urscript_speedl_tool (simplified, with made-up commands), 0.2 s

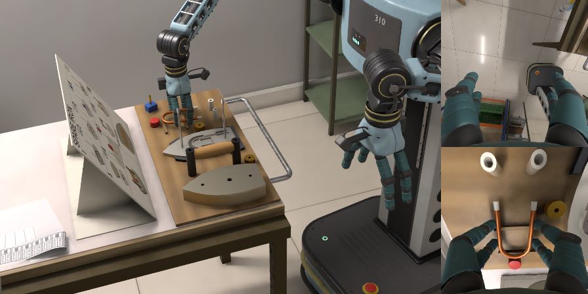R -174 1024 1532, -1 100 -1, 25 0 -97, 56, tips 19 -35 131, 19 38 131, -19 37 131, -19 -36 131. L 239 779 920, 0 100 0, -44 0 90, 112, tips 19 66 131, 19 -66 131, -19 -66 131, -19 66 131. Base. Camera 1057, -4 60 80, 100 6 0

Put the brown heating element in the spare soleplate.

right: speedl(in_tool([0.001, 0.002, -0.033, 0.00, 0.00, 0.00]), a=5)
right: rq_move(160)
right: set_thumb([0.000, 0.000, 0.000])
right: set_index([0.000, 0.000, 0.000])
right: set_middle([0.000, 0.000, 0.000])
right: set_ring([0.000, 0.000, 0.000])
left: speedl(in_tool([0.000, 0.000, 0.000, 0.00, 0.00, 0.00]), a=5)
left: rq_move(0)
left: set_thumb([0.000, 0.000, 0.000])
left: set_index([0.000, 0.000, 0.000])
left: set_middle([0.000, 0.000, 0.000])
left: set_ring([0.000, 0.000, 0.000])
set_base([0.000, 0.000, 0.00])
